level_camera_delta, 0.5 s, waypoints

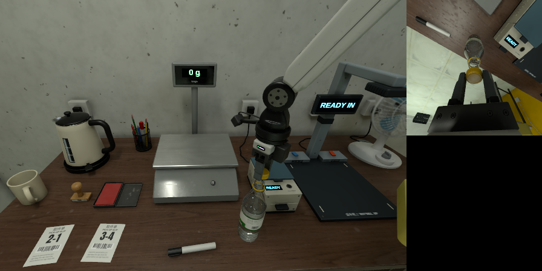R 148 299 338, 1 100 0, 71 0 70, 30. Camera 551, 1 52 86, 100 -2 0

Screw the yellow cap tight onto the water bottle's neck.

R500529500500500500470
